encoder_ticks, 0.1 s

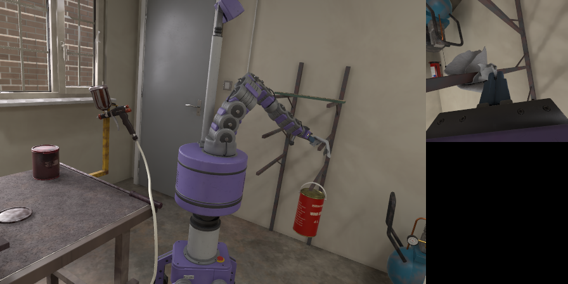R joints -9 12 -34 25 12 -9 50, 663 340 1004, 84 35 -42, -38 92 0, 4. Torso joints 71. Base. Camera -172 -1298 1351, 12 96 -24, 99 -10 11
1951,2187,1657,2336,2183,1943,2618,4,71,0,0,2048

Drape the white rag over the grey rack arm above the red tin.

1975,2196,1633,2331,2233,1939,2599,0,71,0,0,2048
